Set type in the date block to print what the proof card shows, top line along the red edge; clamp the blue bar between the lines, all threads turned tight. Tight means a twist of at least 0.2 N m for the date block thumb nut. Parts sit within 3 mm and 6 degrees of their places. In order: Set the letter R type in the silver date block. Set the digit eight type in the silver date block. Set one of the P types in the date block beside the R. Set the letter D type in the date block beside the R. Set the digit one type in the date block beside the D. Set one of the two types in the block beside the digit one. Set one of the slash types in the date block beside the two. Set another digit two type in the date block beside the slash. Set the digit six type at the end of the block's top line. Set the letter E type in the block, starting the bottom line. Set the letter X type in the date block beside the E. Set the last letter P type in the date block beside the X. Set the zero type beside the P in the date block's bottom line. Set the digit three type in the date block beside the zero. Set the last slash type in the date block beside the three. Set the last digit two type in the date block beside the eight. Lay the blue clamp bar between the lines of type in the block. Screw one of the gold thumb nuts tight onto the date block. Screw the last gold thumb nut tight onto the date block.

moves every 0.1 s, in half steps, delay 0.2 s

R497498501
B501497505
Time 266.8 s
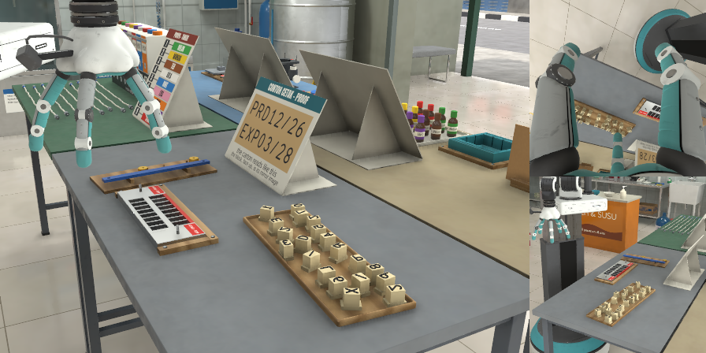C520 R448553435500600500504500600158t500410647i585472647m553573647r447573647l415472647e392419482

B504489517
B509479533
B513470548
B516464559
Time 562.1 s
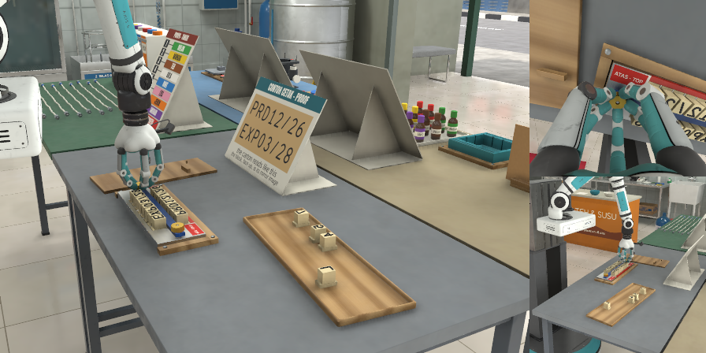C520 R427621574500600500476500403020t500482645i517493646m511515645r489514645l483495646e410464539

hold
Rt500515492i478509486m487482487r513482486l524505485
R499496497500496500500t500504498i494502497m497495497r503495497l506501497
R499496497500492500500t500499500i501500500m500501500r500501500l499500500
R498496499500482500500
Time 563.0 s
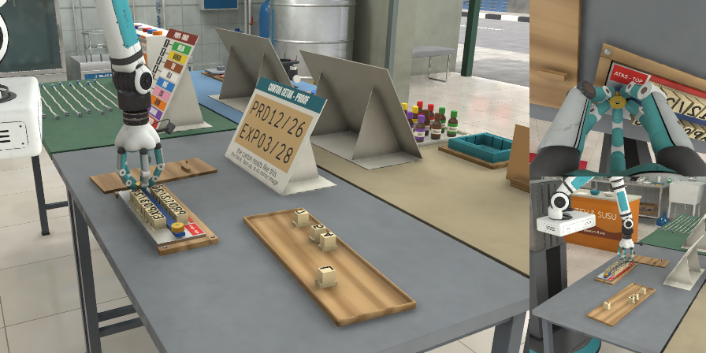C520 R427621574500600500503500400025t500480646i519493647m512517646r487516646l480494647e410464539

R498496496500396500500t500494501i506498500r497505501l494498500
R498498496500396500500t500497501l496498500
R499498497500396500500t500499501i502500501m501501501
R498498499500396500500
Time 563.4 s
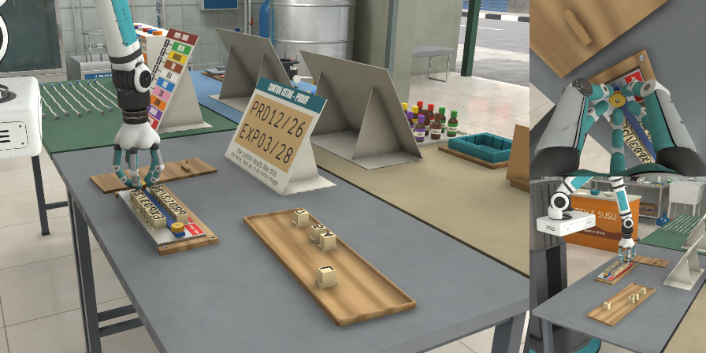C520 R427620574500600500573500431035t500474646i524491646m515521646r485520646l475492646e409463539

R498498499500396500500
R499498497500396500500i500501500
R499498497500396500500
R499498497500396500500
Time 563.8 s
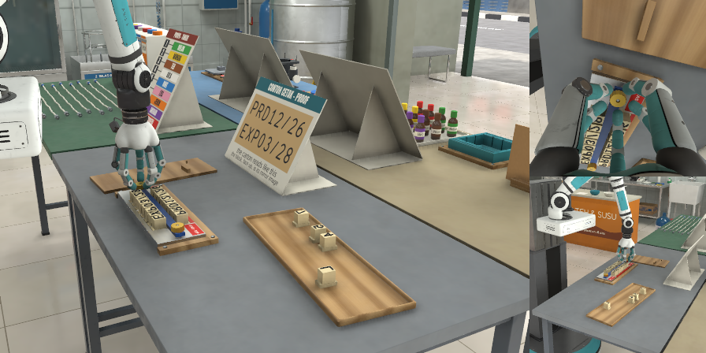C520 R427620574500600500600500503037t500474646i525491647m515521647r484521646l474492646e409463539

R498498499500396500500
R498498499500396500500
R499498497500396500500
R499498497500396500500
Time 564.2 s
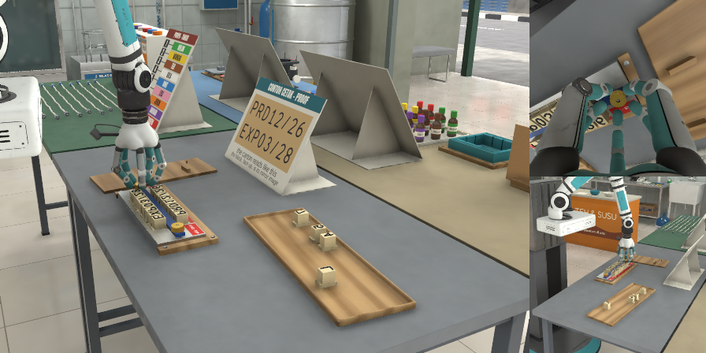C520 R427620574500600500568500573037t500474646i526492647m515521647r484521646l474492646e409463539

R499498497500396500500
R498498499500396500500
R499498497500396500500
R499498497500396500500
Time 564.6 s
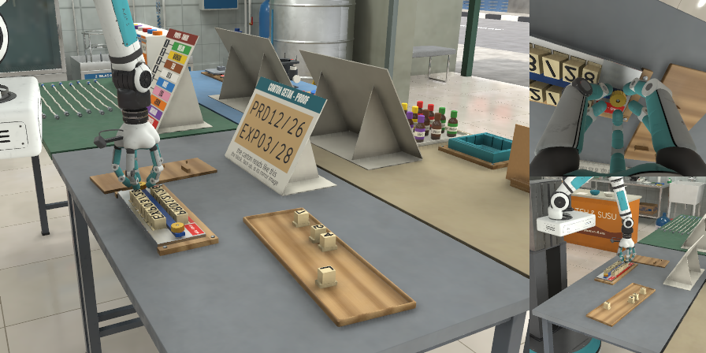C520 R427620574500600500486500599037t500474646i526492647m515521647r484521646l474492646e409463539

R499498497500396500500
R498498499500396500500
R498498499501396498500
R499498497501396498500
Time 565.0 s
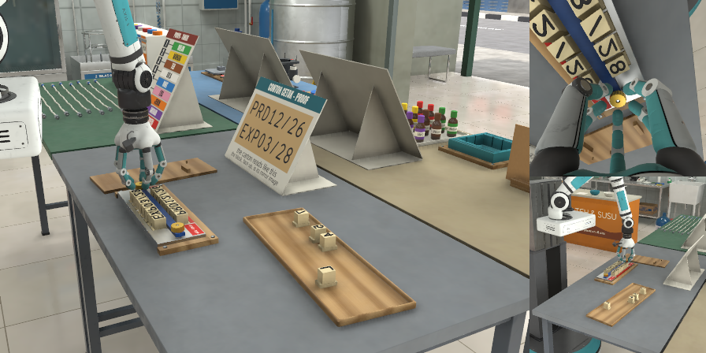C520 R427620574500600500426500568037t500474646i526492647m515521647r484521646l474492646e409463539

R499498497500396500500
R499498497500396500500
R499498497500396500500
R498498499500396500500
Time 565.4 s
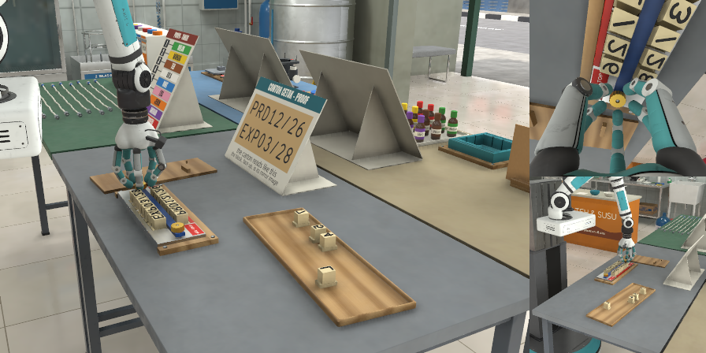C520 R427620574500600500400500496037t500474646i526492647m515521647r484521646l474492646e409463539

R498498499500396500500
R499498497500424500500
R499498497500466500500
hold
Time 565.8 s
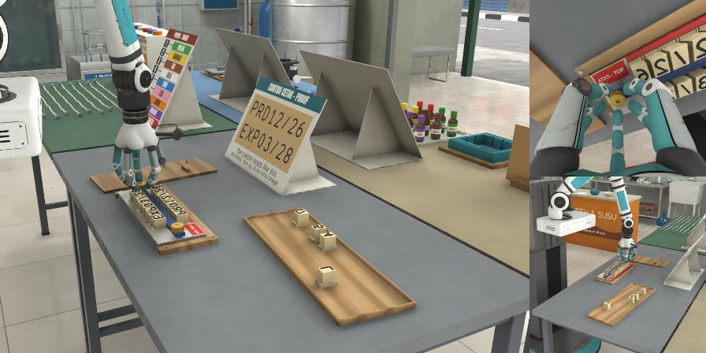C520 R427620574500600500434500425037t500474646i526492647m515521647r484521646l474492646e409463539

hold
R499500497502502501500t500502500i498500500m499498500r501499500l501500500
R498504496502506501500t500505500i495501500m497496500r503496500l504501500
R498502496500512500500m497496500l508503500
